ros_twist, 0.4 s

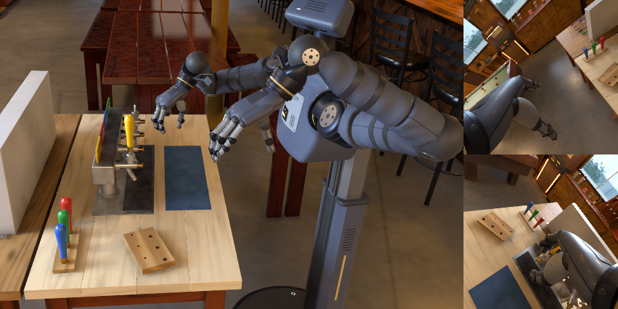R 463 -165 304, 0 0 -100, 93 37 0, 47, tips 15 16 124, 24 78 125, 6 77 125, -10 40 66, -21 39 59. L 403 438 529, 0 0 -100, -100 0 0, 96, tips 15 12 123, 21 -106 124, 4 -106 125, -13 -107 122, -28 -104 102. Base. Camera 665 1257 969, -25 -85 -47, -97 25 6

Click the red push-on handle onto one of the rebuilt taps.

right_twist: {linear: {x: 0.001, y: 0.003, z: 0.000}, angular: {x: 0.00, y: 0.00, z: 0.00}}
right_gripper: {position: 0.047}
right_thumb: {thumb_x: 0.000, thumb_y: 0.000, thumb_z: 0.000}
right_index: {index_x: 0.000, index_y: 0.000, index_z: 0.000}
right_middle: {middle_x: 0.000, middle_y: 0.000, middle_z: 0.000}
right_ring: {ring_x: 0.000, ring_y: 0.000, ring_z: 0.000}
right_little: {little_x: 0.000, little_y: 0.000, little_z: 0.000}
left_twist: {linear: {x: -0.004, y: 0.002, z: 0.000}, angular: {x: 0.00, y: 0.00, z: 0.00}}
left_gripper: {position: 0.096}
left_thumb: {thumb_x: 0.000, thumb_y: 0.000, thumb_z: 0.000}
left_index: {index_x: 0.000, index_y: 0.000, index_z: 0.000}
left_middle: {middle_x: 0.000, middle_y: 0.000, middle_z: 0.000}
left_ring: {ring_x: 0.000, ring_y: 0.000, ring_z: 0.000}
left_little: {little_x: 0.000, little_y: 0.000, little_z: 0.000}
cmd_vel: {linear: {x: 0.000, y: 0.000}, angular: {z: 0.481}}
